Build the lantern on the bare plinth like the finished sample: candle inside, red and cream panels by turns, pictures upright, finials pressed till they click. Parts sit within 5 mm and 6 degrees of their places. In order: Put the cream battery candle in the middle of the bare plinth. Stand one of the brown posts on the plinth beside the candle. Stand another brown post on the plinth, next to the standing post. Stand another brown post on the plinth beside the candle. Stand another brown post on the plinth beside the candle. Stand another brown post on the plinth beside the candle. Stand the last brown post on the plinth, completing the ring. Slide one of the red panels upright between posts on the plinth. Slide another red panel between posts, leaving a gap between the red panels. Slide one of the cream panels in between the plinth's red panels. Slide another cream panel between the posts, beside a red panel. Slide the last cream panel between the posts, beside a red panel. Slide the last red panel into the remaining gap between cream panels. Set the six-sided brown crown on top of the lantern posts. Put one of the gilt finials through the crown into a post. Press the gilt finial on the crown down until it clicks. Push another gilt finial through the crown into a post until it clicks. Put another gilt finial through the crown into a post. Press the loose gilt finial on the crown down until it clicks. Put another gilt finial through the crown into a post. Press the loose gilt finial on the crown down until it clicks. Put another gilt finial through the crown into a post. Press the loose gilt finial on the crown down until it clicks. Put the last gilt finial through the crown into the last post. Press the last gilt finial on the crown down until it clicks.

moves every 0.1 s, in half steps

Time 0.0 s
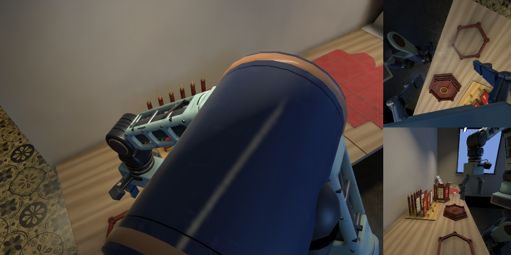C549 R461682341505600497409506540138e527570309

hold
R500494500
R500480500e500482500
R500464500e500464500
R500452500e500456498
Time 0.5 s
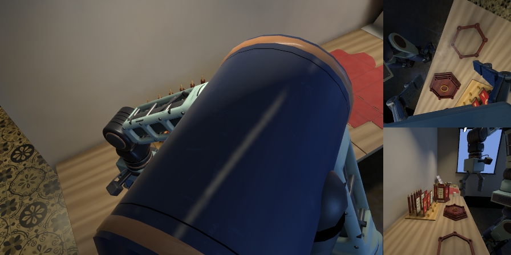C549 R461677342505600497409506540138e528566309

R500452500e502458498
R498456500e502460500
R500462500e500462502
R500474500e496464504
Re494478504
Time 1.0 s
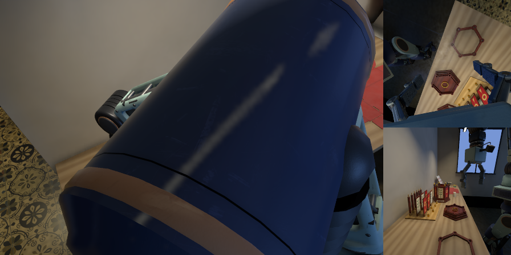C549 R461666342505600497409506541138e528555309

hold
hold
hold
hold
B500500501
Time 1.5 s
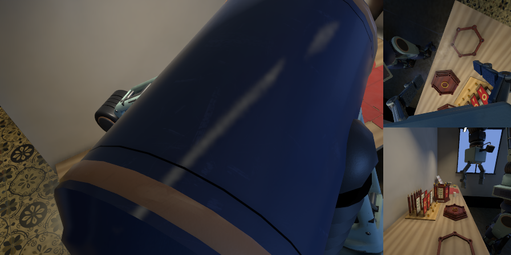C549 R461666342505600497409506540138e527554309

B503497505
B507493512
B512489520
B516485528
B520481535
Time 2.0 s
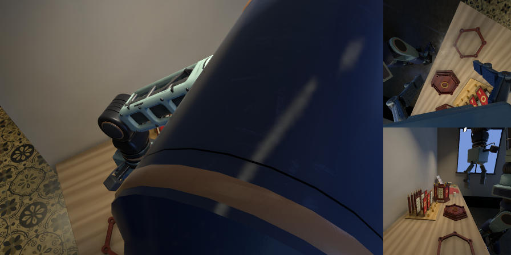C549 R464666338506600497406506534138e531554310

B525477542
B528474548
B531471553
B534470557
B536468560
